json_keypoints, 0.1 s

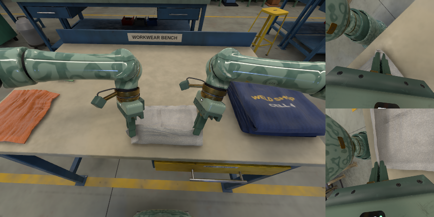R 398 -111 880, -43 25 -87, 90 5 -43, 3. L 397 104 871, -44 2 -90, 77 53 -36, 3. Base. Head 0 52. Camera 187 0 1263, 62 0 -78, 0 -100 0
{"right": {"points": [450.1, -140.9, 984.3, 387.8, -111.7, 885.2, 408.4, -110.5, 875.3]}, "left": {"points": [449.7, 101.6, 979.2, 405.7, 110.1, 867.3, 388.1, 97.9, 875.6]}, "base": [0.0, 0.0, 0.000], "head": [-0.001, 0.899]}

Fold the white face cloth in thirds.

{"right": {"points": [472.5, -141.1, 967.7, 403.6, -112.3, 873.2, 421.0, -111.1, 863.1]}, "left": {"points": [468.5, 102.1, 965.9, 415.8, 110.0, 857.9, 400.2, 98.9, 866.7]}, "base": [0.0, 0.1, 0.000]}
